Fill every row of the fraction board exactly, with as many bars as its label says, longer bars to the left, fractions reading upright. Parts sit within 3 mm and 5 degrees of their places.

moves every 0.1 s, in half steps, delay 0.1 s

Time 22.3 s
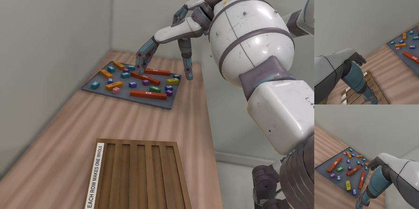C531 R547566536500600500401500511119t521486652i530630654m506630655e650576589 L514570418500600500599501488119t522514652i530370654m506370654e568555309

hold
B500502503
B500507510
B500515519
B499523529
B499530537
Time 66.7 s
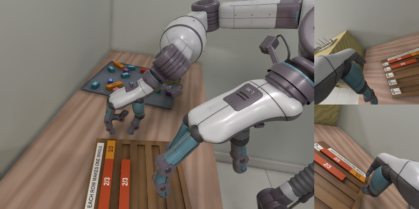C531 R486615404495600500403495478020t521530653i522586654m509554593e559543519 L526570320499600500595500532119t522514652i530370654m506370654e622551242

R474500616499490498500e554476576
R474498616500490500500e554474571
R476500616500490500500e553476565
R475498614500490500500e552476559
R476500616501490497500e551478552
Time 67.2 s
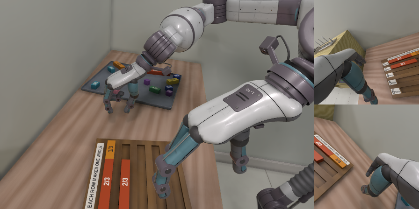C531 R479615433495600499405495470020t521530653i522586654m509554593e573536537 L526570320499600500595500532119t522514652i530370654m506370654e622550242

R476502616501490497500e549478547
R476502616499490498500e543480541
R476500616500490500500e542480539
R476498616500492500500e540482534
R475498614499490498500
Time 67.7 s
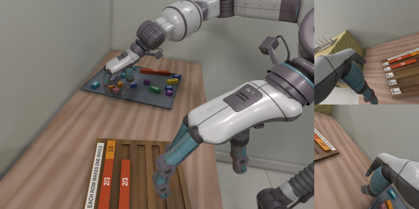C531 R473615462496600499408496461020t521530653i522586654m509554593e584532547 L526570320499600500595500532119t522514652i530370654m506370654e622551242

R475500614501490497500
R476502616501490497500
R476500616502490499500
R476500616500490500500e517496511
R477502613502490499500e510498506
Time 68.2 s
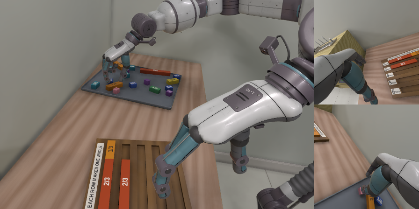C531 R467615491498600499411498454020t521530653i522586654m509554593e590530551 L526570320499600500595500532119t522514652i530370654m506370654e622550242

R475498614502490499500e504502503
R476500616501490497500e499510498
R476500616501490497500e495512494
R476504616502490499500e483516489
R475514614502490499500e477520481
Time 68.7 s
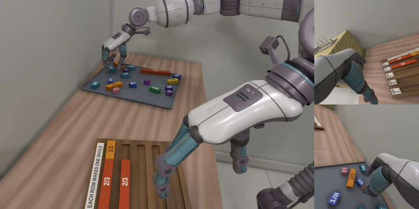C531 R461615519499600499416499446020t521530653i522586654m509554593e589532551 L526570320499600500595501532119t522514652i530370654m506370654e622550242

R476522607502490499500e466526473
R478526597502490499500e462528465
R482528579502492499500e459526463
R487528558
R493518535504498498500
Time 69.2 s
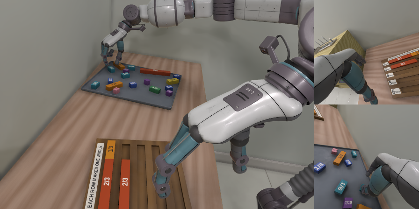C531 R456621544500600499420500440020t521530653i522586654m509554593e580539542 L526570320499600500595500532119t522514652i530370654m506370654e622550242

R499510516
hold
hold
hold
R498510501501500502500
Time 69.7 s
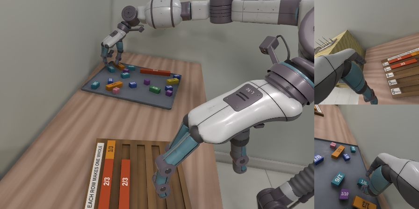C531 R455622547501600501420501439020t521530653i522586654m509554593e579540541 L526570320499600500595500532119t522514652i530370654m506370654e622550242

R496520502
R498526501
R498522501t500503500i500499500
R500518500t500506500i500496500
R500512500
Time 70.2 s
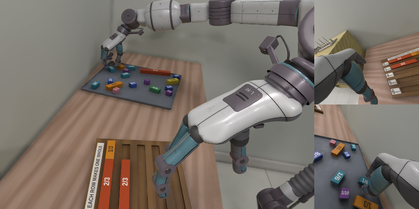C531 R455627547500600501420501439018t521531653i522586655m509554593e578543539 L526570320499600500595500532119t522514652i530370654m506370654e622550242

R500508500t500505500i500496500
Ri500496500
Rt500503499m500500499
R500500500t501511497i502490497m500500497
Rt501513496i502487496m500499496
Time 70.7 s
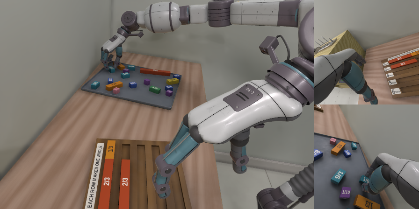C531 R455628547500600501420501439009t521538653i523580655m509554592e577543539 L526570320499600500595500532119t522514652i530370654m506370654e622550242

Rt501511497i502489497m500500496
Rt502514497i502487497m500500496
R500492500t502515496i502486496m500500496
R500480500m500500496
R503462492500502500500t501511497i501488497m500500496
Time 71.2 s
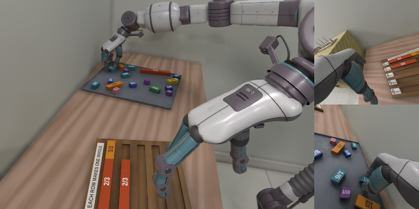C531 R455628547500600501420501439007t521540653i524579654m509554586e578542540 L526570320499600500595500532119t522514652i530370654m506370654e622550242

R506450477500504500500t501509498i501491498m500500496
R511446456498504501500t501508498i501492498m500500496
R516452434498506501500t501506498i501493498m500501497e542460539
R522466415500508500500t501505499i501495499m500501498
R524482398500510500500t501504499i501496499m500501499
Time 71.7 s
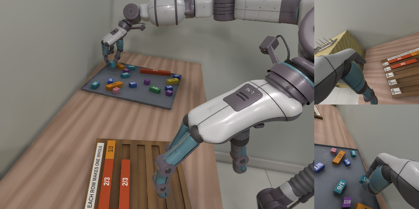C531 R457616537500600501418500443008t521539653i523579654m509555580e586534548 L526570320499600500595500532119t522514652i530370654m506370654e622550242

R525496391498512501500t501505499m500501500
R526500388496512502500e520482517
R526500388498512501500i500495499
R527498385498512501500
R528500387498512501500t501506499i501494499
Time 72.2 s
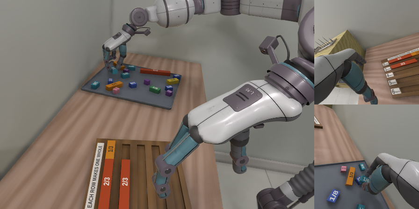C531 R464615510499600501413499451009t521539653i523580655m509556580e591530552 L526570320499600500595500532119t522514652i530370654m506370654e622550242

R526500388496512502500
R526502388497512504500t501505499i501495499e490494494
R527500385497512504500t501504499i500496499m500500501e484496490
R528500387497512504500t501503499i500497499m500499502e483500489
R528500387497512504500t500502499i500498499m500499504e478510484
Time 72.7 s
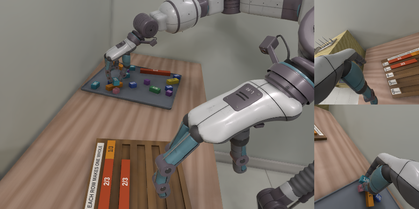C531 R471615481496600499408496460009t522539653i523580655m509556580e589529551 L526570320499600500595500532119t522514652i530370654m506370654e622551242

R526500388497512504500t500501500m500499504e474514480
R526500388497512504500t500504499i500496499m500500504e467518474
R526502388497512504500t501508498i501492498m500500501e465522471
R527500385498510505500t501511497i501489497m500501498e460524466
R528500387498510505500m500500496e458526461
